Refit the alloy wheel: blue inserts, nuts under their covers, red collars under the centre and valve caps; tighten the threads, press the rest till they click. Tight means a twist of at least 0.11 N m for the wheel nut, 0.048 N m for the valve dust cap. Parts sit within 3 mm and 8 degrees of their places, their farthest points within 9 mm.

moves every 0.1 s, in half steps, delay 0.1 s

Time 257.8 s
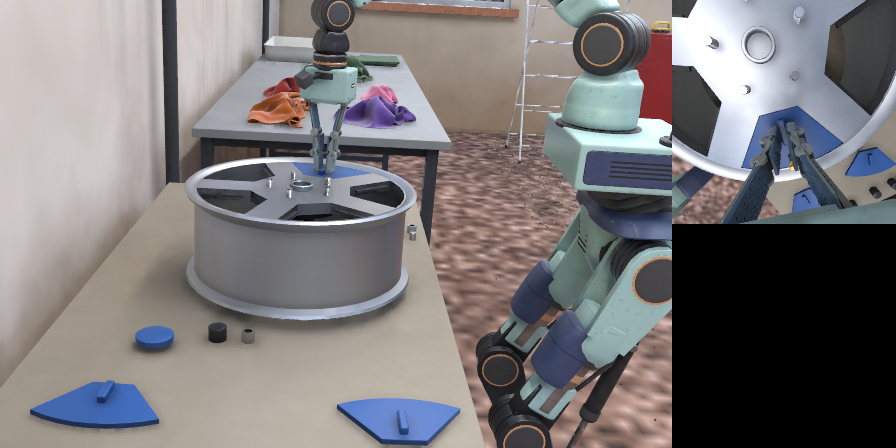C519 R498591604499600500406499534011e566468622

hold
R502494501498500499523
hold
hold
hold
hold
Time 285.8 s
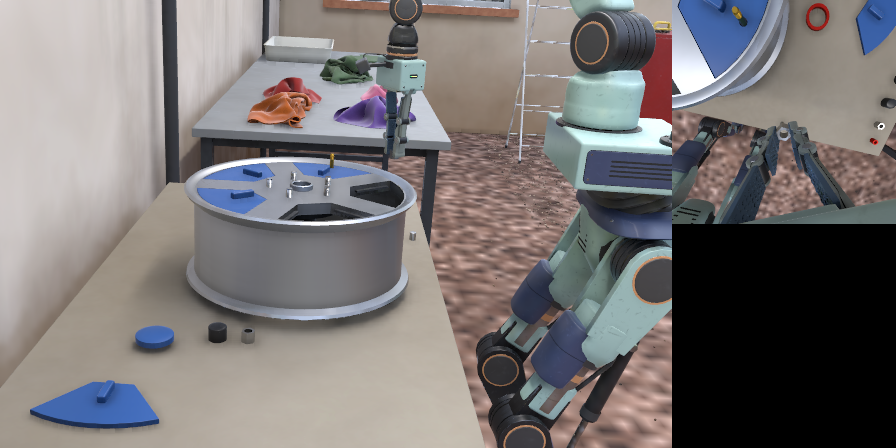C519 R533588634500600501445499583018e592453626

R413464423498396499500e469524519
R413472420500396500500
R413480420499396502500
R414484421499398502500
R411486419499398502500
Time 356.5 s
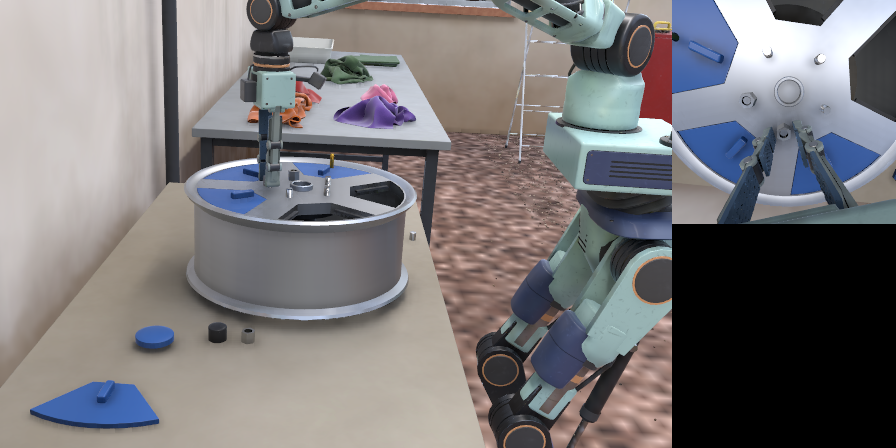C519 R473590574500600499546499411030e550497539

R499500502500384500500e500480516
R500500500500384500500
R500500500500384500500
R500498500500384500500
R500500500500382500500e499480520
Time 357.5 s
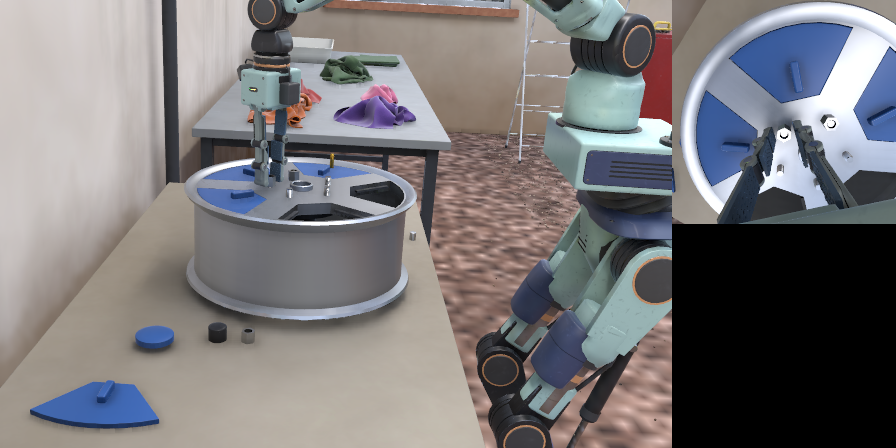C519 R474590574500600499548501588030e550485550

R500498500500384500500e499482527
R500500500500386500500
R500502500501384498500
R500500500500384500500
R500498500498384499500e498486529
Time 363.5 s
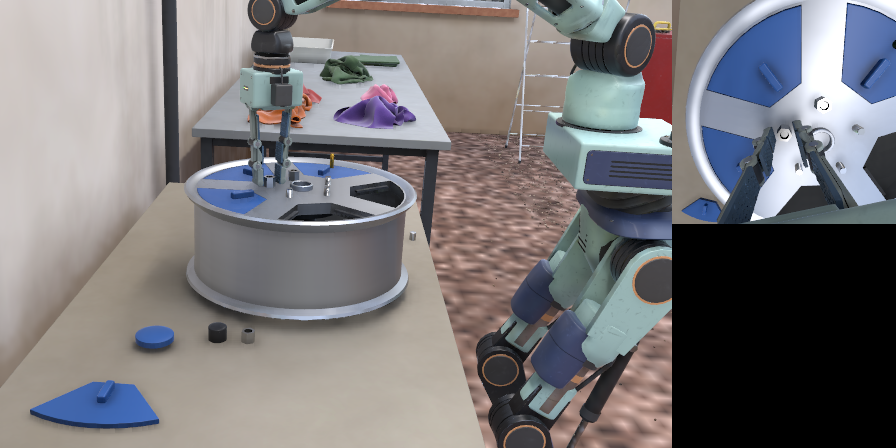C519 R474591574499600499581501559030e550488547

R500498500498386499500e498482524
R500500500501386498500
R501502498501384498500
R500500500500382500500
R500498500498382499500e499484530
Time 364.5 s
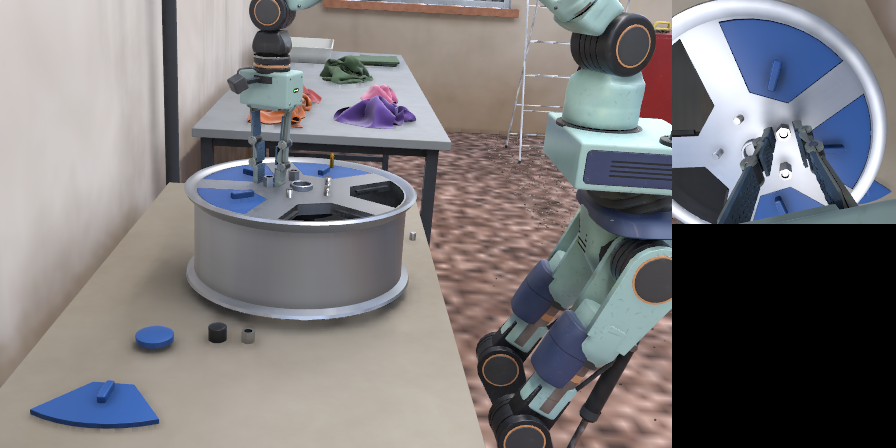C519 R474590575500600499405500531030e550478563

R500500500500390500500
R500500500500408500500e501492521
R500500500499434502500
R500500500500466500500
R500500500500490500500
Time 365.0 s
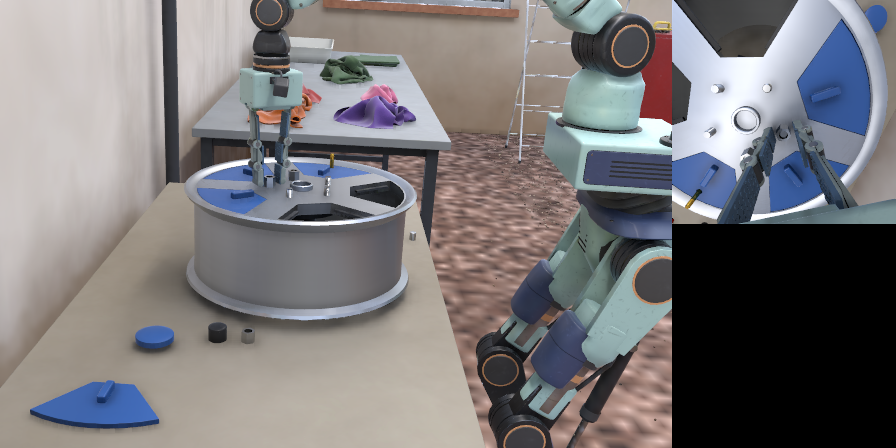C519 R474590575500600499417499444030e549476570

hold
hold
R502500501500524500470
R500500500500552500500
R500500500500580500500
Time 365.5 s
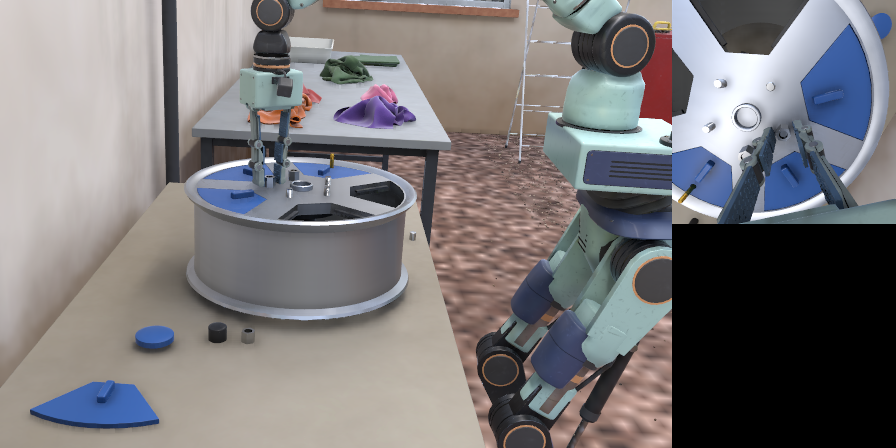C519 R474590575500600499416499446029e549476570

R500500500500602500500e501510467
R500500500500612500500
R500500500500612500500
R500500500500614500500
R500500500501612498500e500516464
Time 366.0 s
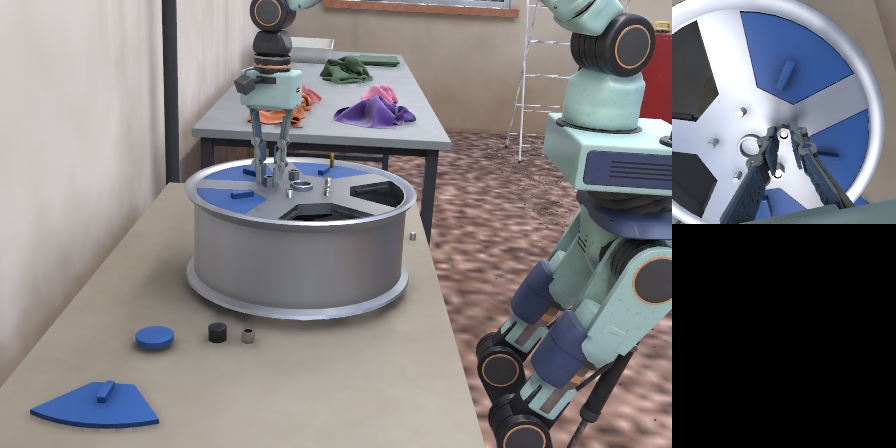C519 R474591575500600499406500535018e550478563

R500500500501614498500
R500500500500614500500
R500500500500614500500e501520467
R500500500501614498500
R500500500501614498500
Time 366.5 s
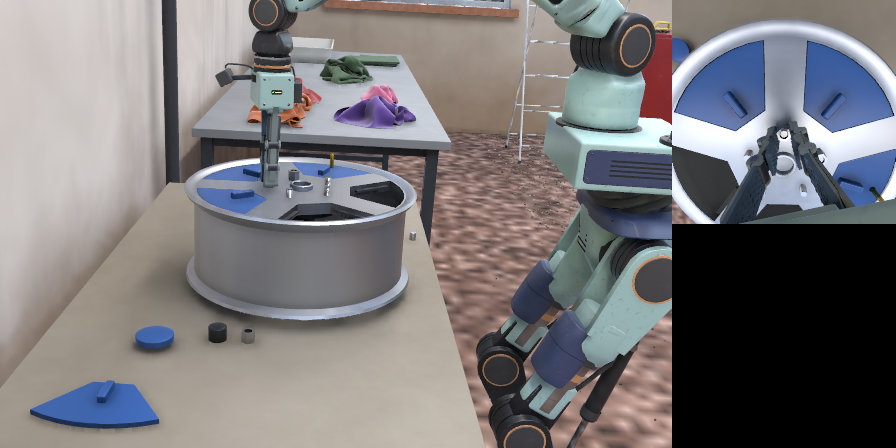C519 R474591574500600499485501599018e550483554

R500500500500614500500
R500500500500614500500e501522473
R500500500500612500500
R500498500502614501500
R500498500500616500500
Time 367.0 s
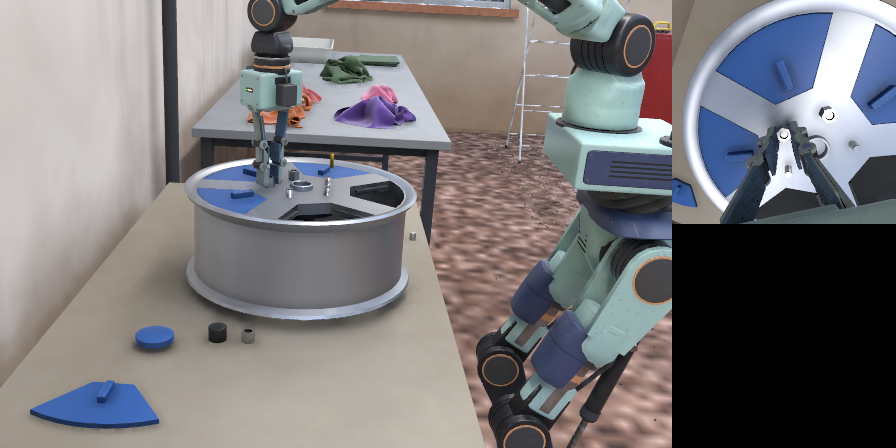C519 R474591574500600499579501562018e550488547

R500498500500614500500e500524477
R500498500502612501500
R500498500502614501500
R500498500500612500500e499524482
R498498499500594500500
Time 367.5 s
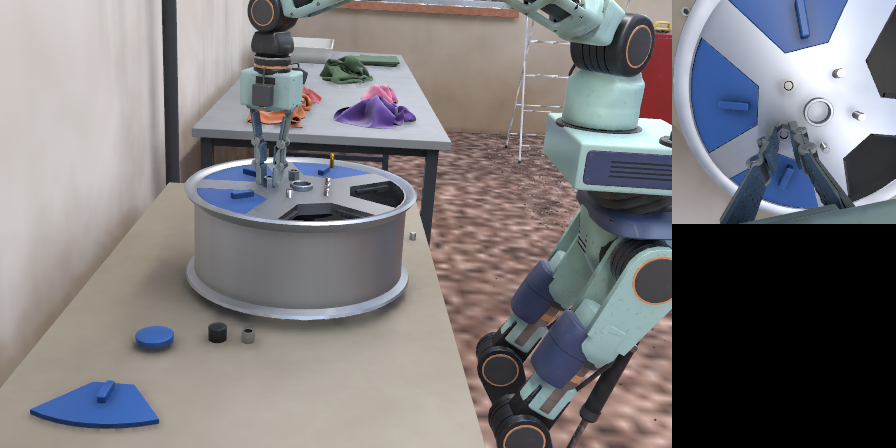C519 R474591574500600499592500460018e550494541

R498498499502572501500
R498498499500554500500
R498498499500538500500
R500498500500522500500
R500498500
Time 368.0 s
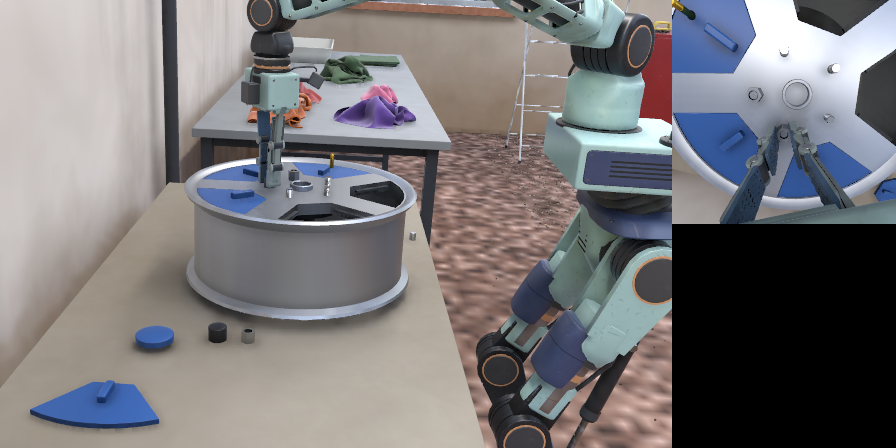C519 R474591574500600499552499414018e550497539

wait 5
R500496500
hold
hold
R500496500500504500515
hold
hold
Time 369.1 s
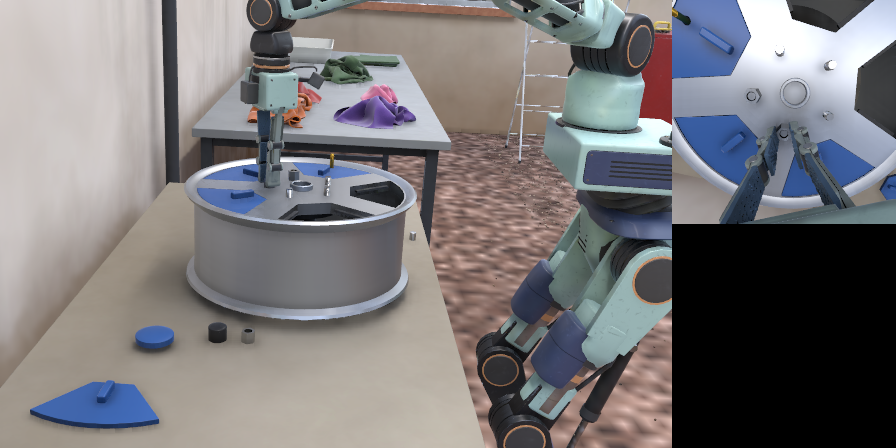C519 R474591574500600499549499413020e550497539

R502502501
hold
hold
R500488500
R500464500
R504444508e510478500
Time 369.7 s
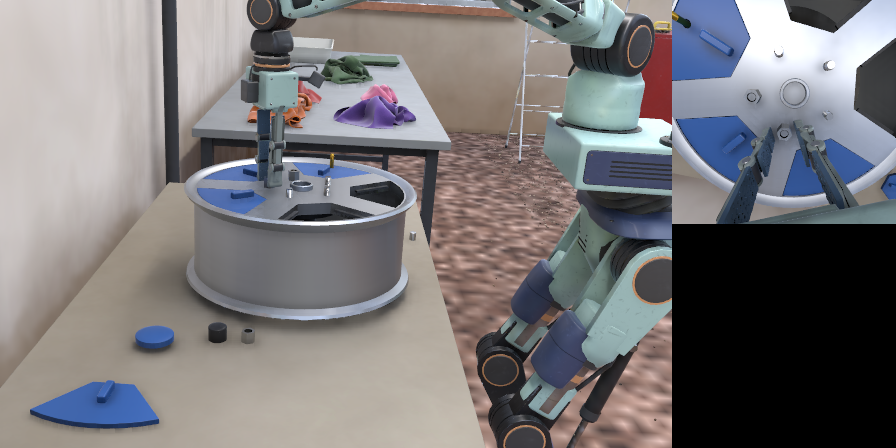C519 R474590574500600499548499412034e550497539

R513438523500498500500
R527450550500496500500
R542464582500492500500
R554484602501490498500
R560496611501490498500e495474535
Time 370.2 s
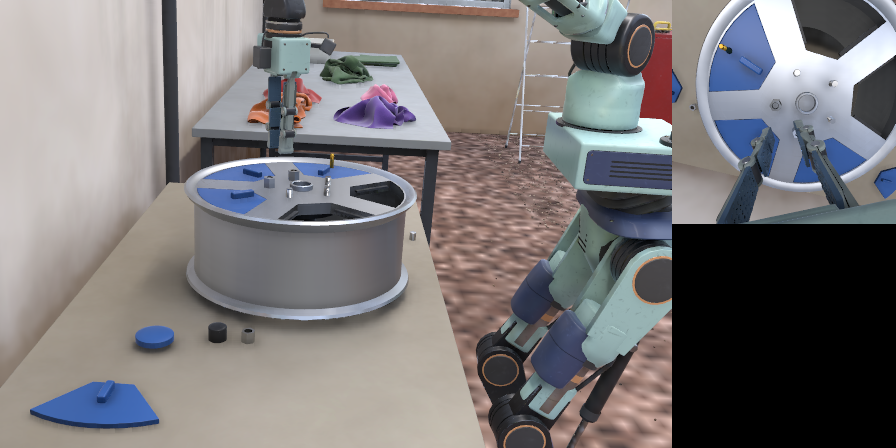C519 R479576585499600499551499414034e553488542

R561504610500490497500e490482538
R560508611501490498500e488484544
R558512610501490498500e486486550
R558514610501490498500e482492555
R558518610501490498500e481494559
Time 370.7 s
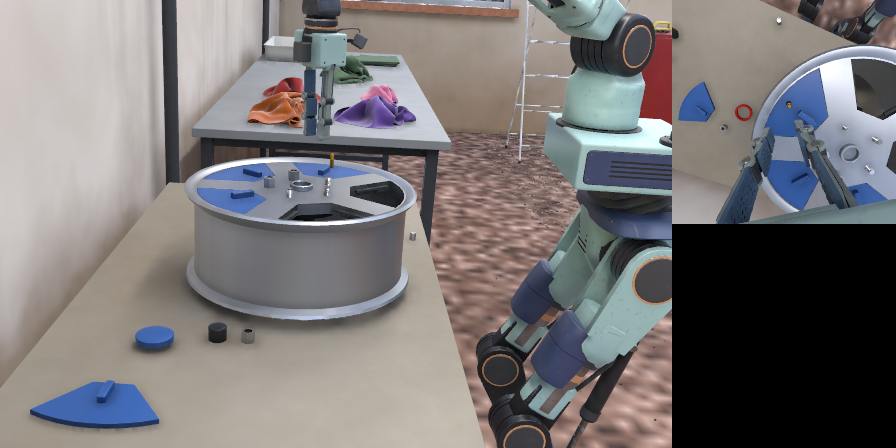C519 R495577616500600499559499419034e551481554

R558520610501490498500e480498566
R558520607500490500500e481502569
R558520607500490500500
R559522609501490498500
R558524607501490498500
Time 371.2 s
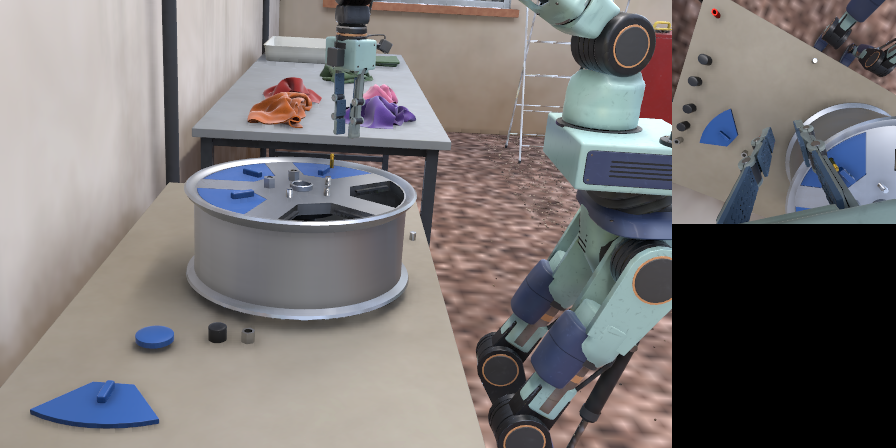C519 R511583646500600499566499425034e546481573

R556528609500490500500e487520584
R555530608502490501500
R558534607503490500500
R556536606501490498500
R556542603500490500500e504538595
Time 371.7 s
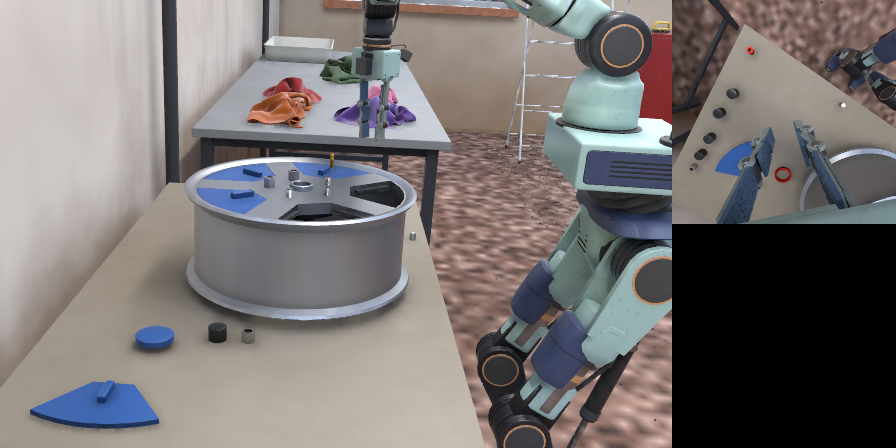C519 R526591676500600499573499432034e543486598

R554548602502490501500e508546593
R551558597502490501500e513550590
R549566593502490501500e517556591
R540580581502490501500
R533596562503490500500
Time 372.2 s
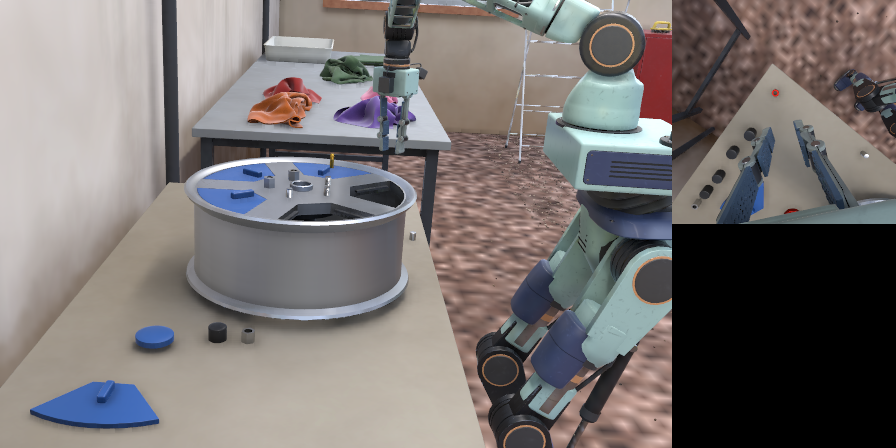C519 R539603701500600499579499439034e546499624

R520594539503492500500
R508576516
R500548503
R498522499
hold
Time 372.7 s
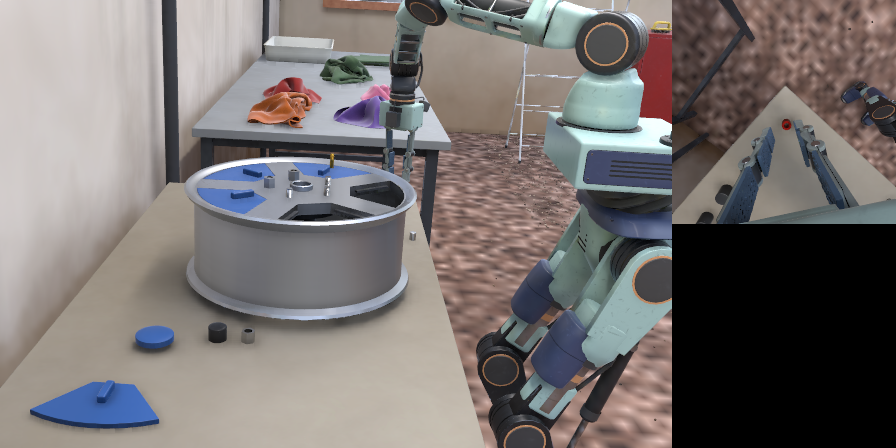C519 R545626713501600499583499444034e549514636

hold
hold
hold
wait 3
R501520493
R503536490e494524498
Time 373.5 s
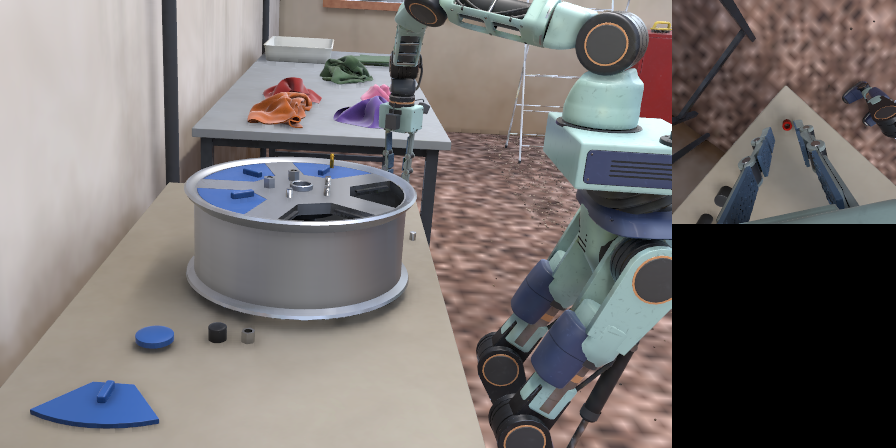C519 R545627713500600500583500444034e549514636

R505538491
R501528498
R500520500
R500514500
hold
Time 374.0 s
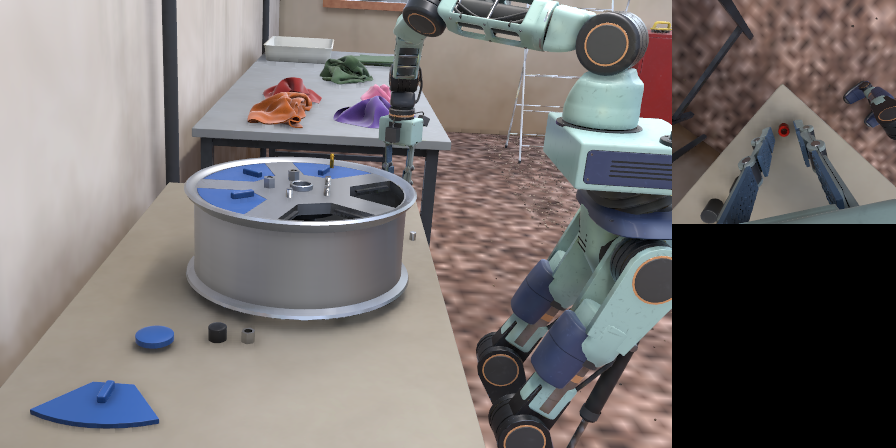C519 R546635711501600500583499444034e548519636

hold
hold
R500500500500500500466
hold
hold
hold
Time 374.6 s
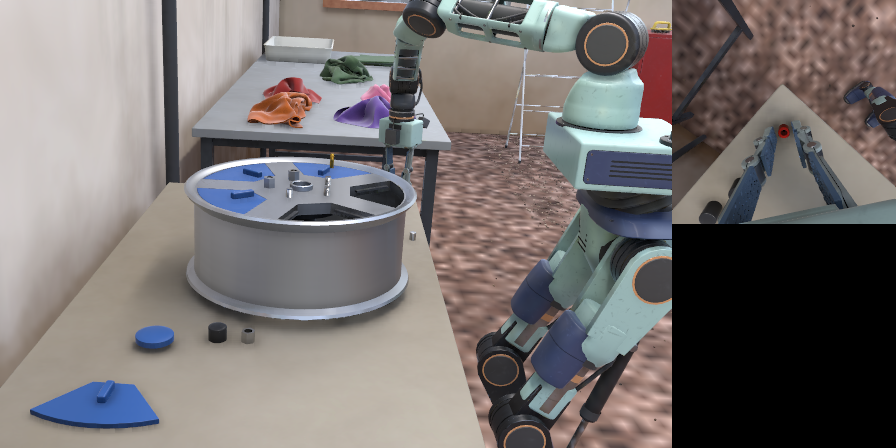C519 R545636711500600500583500444027e548520637

hold
hold
hold
hold
R498488499
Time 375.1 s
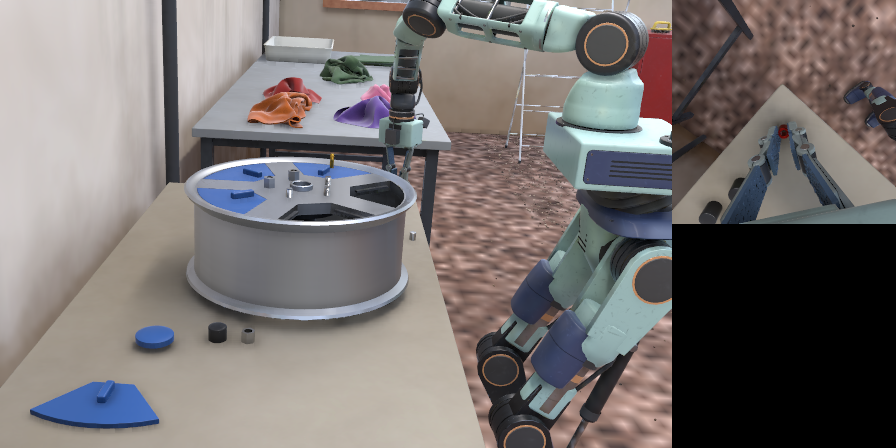C519 R545636711500600500583500444015e548520637

R498466499
R491442483
R481430454
R466424430500498500500
R462428413e473436415
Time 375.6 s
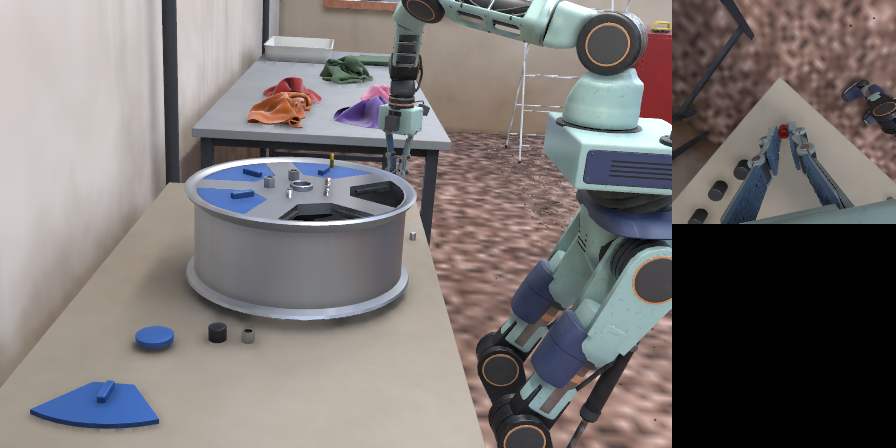C519 R543625707500600500583500444015e546510631

R460436406e477442407
R455440400498498499500e484444405
R453444399e491446406
R455448400e497452408
R451448397498498499500e504454406
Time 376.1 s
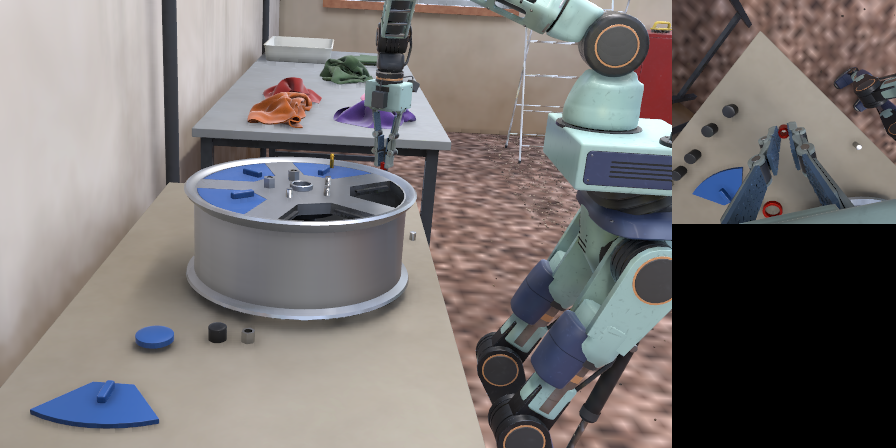C519 R532608681500600501584501445015e541493606

R451448397e510458408
R453450399e515462410
R455452400e520466414
R454454397498498499500e523470416
R451454397e527474422
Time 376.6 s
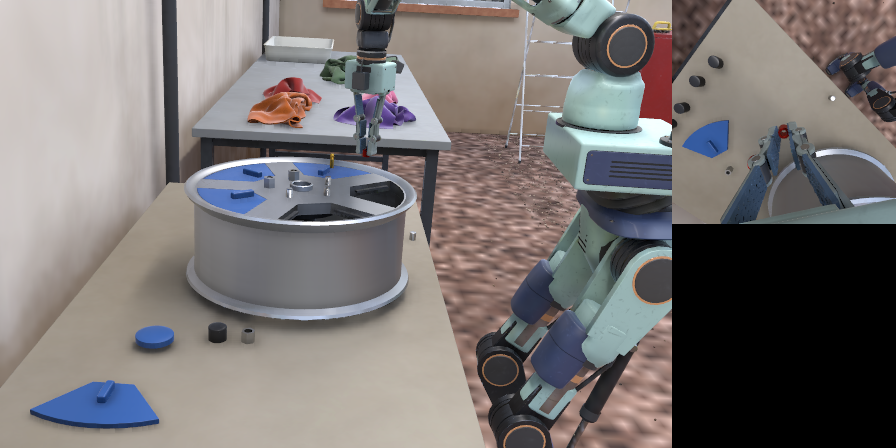C519 R520593653500600501584500446015e545481580

R451454397499498502500e530478421
R451456397499498502500e532482428
R455462400
R455468405
R466480427
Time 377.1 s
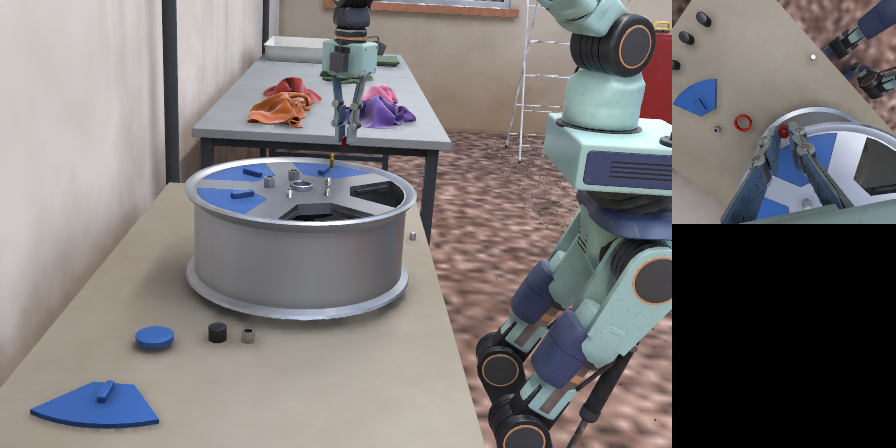C519 R507581625500600500585500447015e553475559

R479498455
R489508478
hold
R498500499500498500500
hold
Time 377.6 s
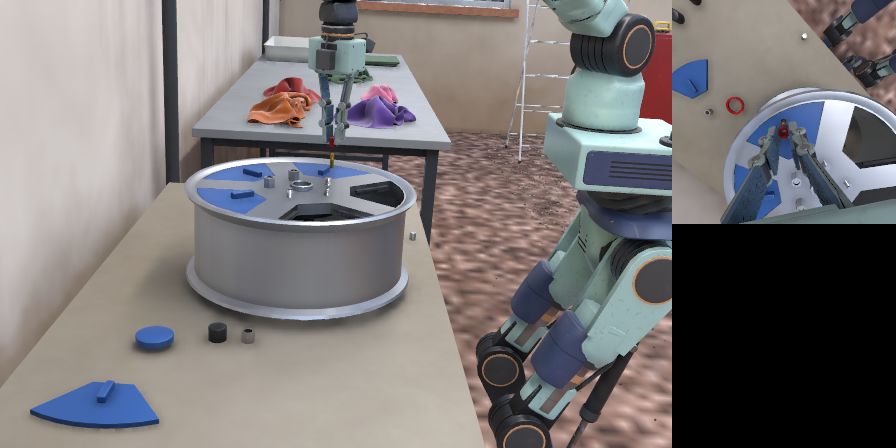C519 R502580613500600500585500447015e556475553

R500500500
R500504500499500502500
R498510499
R498514499
R498514499
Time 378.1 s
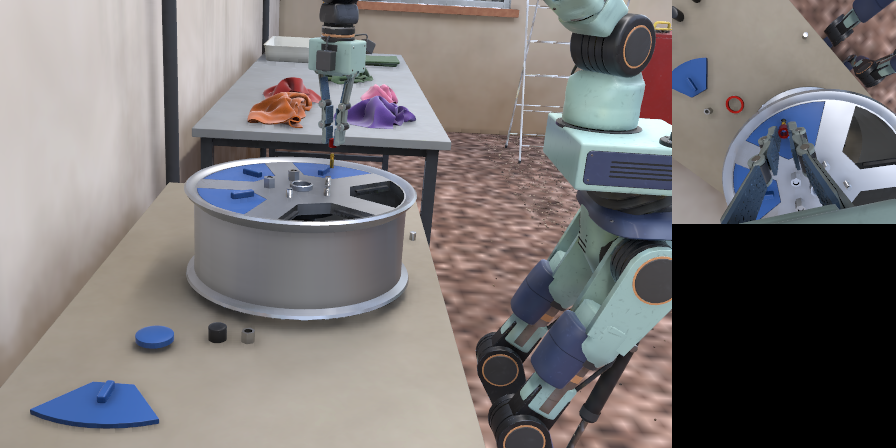C519 R502581613500600499585500448015e556475554

R500510500
hold
hold
hold
R500504500499500502500
R499510502
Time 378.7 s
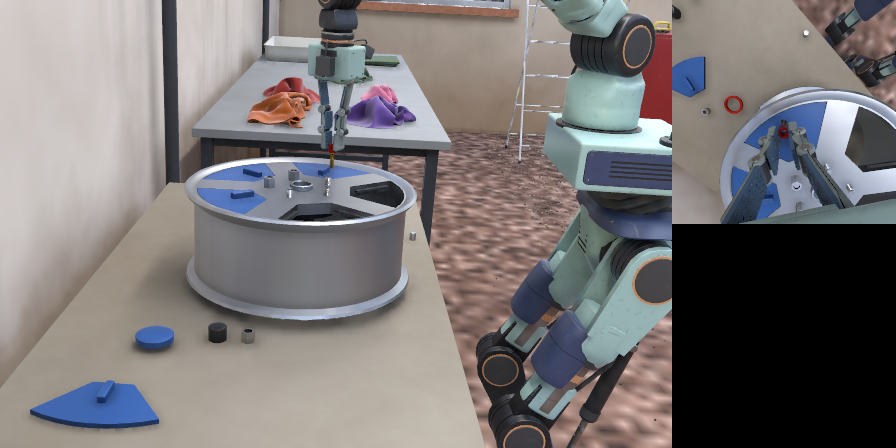C519 R502583613500600499585500448015e555476554

R499514502
R500514500
R501516498e492512497
R500516500
R500516500
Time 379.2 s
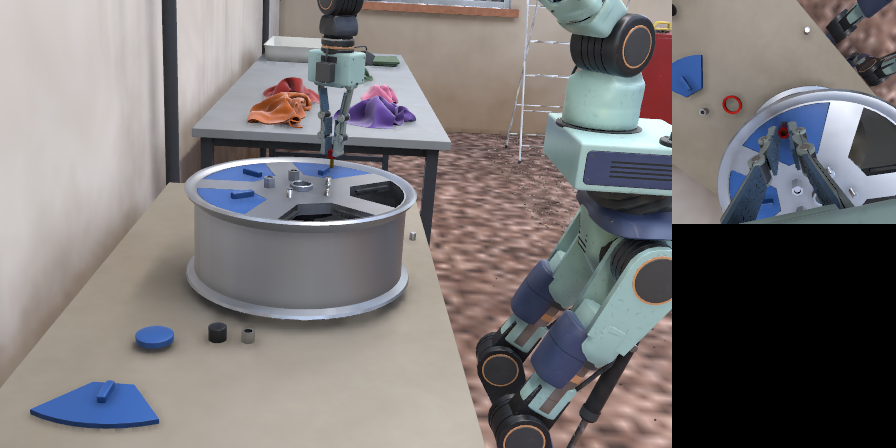C519 R502586613499600499585500448015e553478554

R500516500
R500516500
R500516500
hold
R500502500
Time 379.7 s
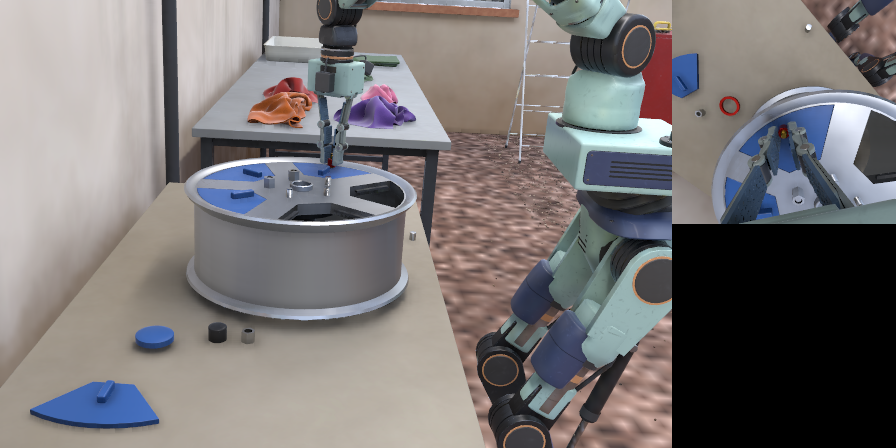C519 R501591613499600499585500448015e552480554

hold
hold
R500502500498500499517
hold
hold
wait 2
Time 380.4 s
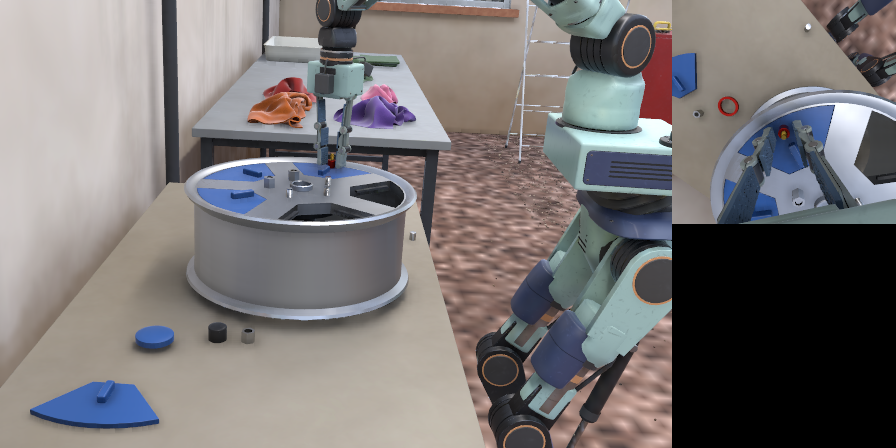C519 R501591613500600498585499448032e551480555

hold
R500486500
R500464500
R503448502
R509446505
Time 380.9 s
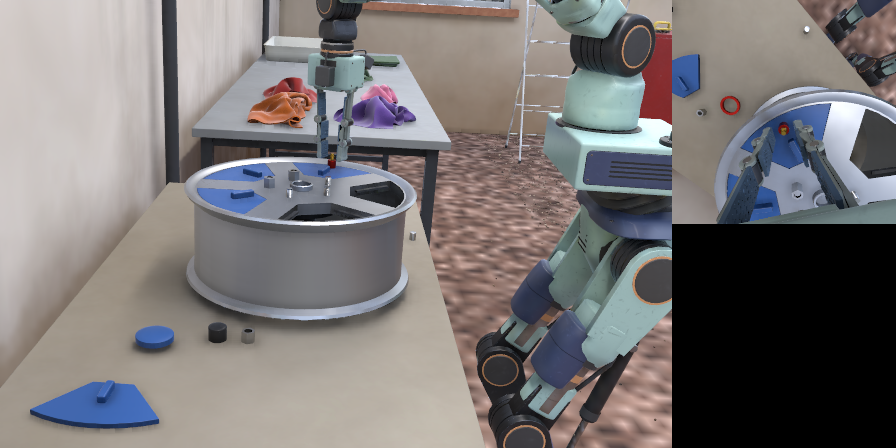C519 R502586613499600498585500448032e553478555

R530464514e520476498
R559494529e515478504
R582522542500496500500e510478516
R591540547500490500500
R588548544501466498500
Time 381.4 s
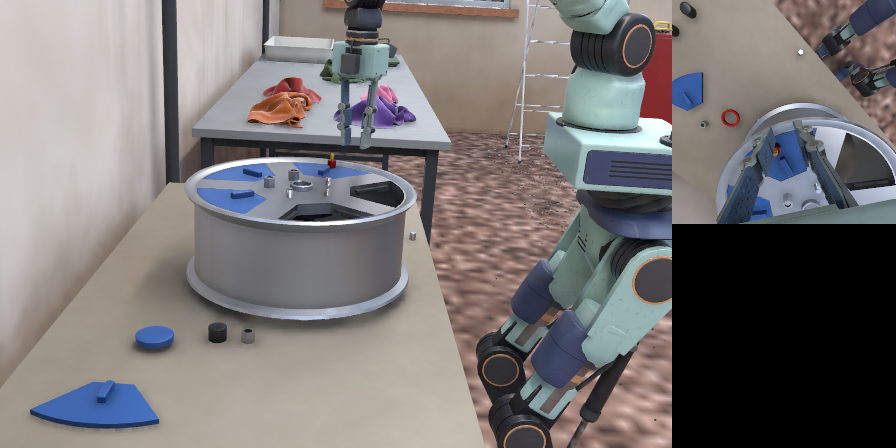C519 R516583620499600498586500450032e558471556

R575546537501432498500
R566546532501410498500e503478561
R563548530501400498500e500484564
R557552528498400499500e498488570
R556556526498400499500e496494579
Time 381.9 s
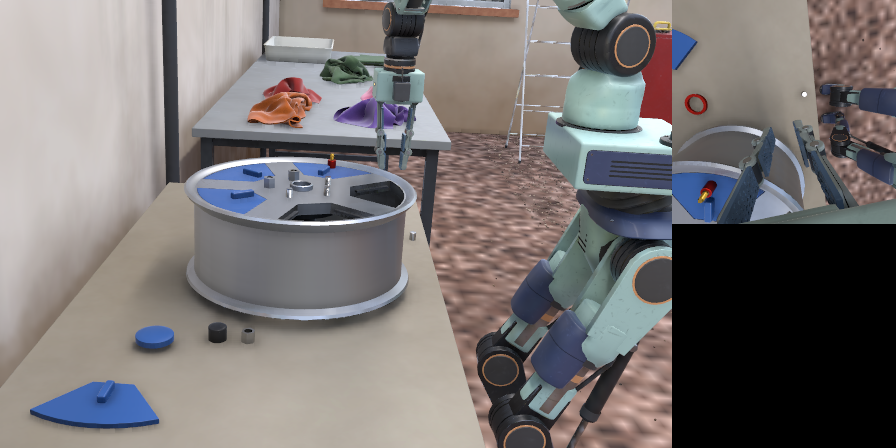C519 R535597630499600499598501519032e558465571

R551562526500402500500e495500583
R544566522500402500500e493508589
R535572517500400500500e490518592
R527578511500400500500e491526598
R516572505500416500500
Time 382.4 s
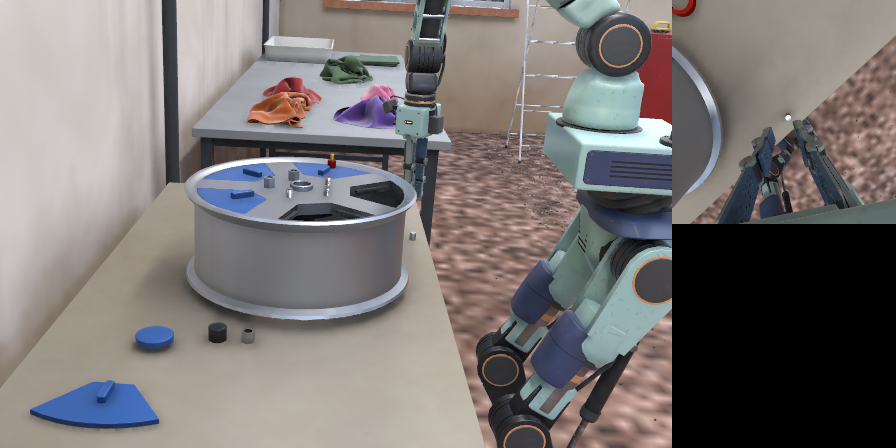C519 R547615636500600499544501590032e556467595

R506562502500442500500
R501542498500470500500
R498518499500488500500
hold
R500500500
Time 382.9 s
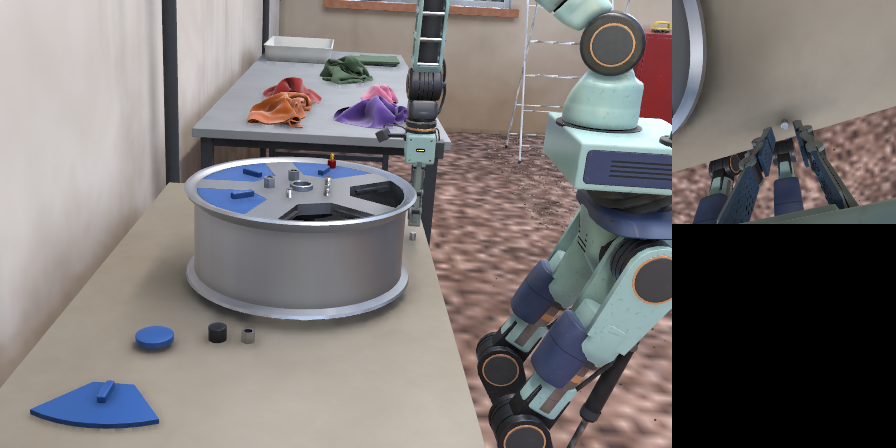C519 R548627637500600500507500600032e555474611

hold
R503510500
R503526500
R502534501
R500532500
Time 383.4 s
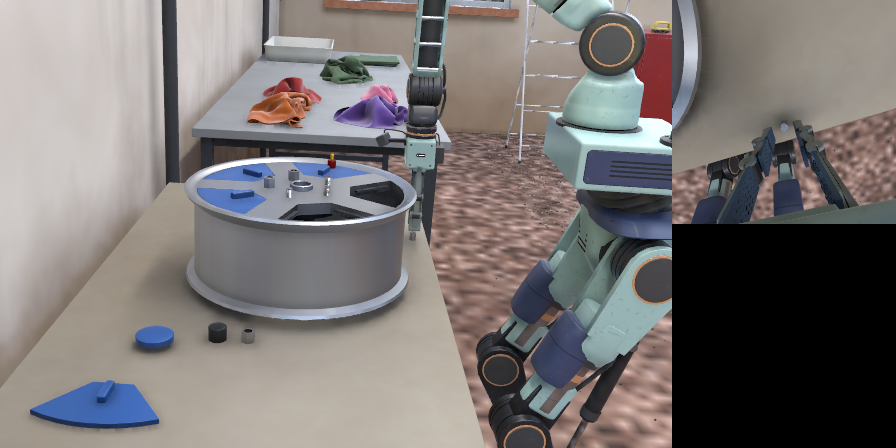C519 R548631637500600500508500600032e554476614

R498522499
R500516500
hold
R500502500
hold
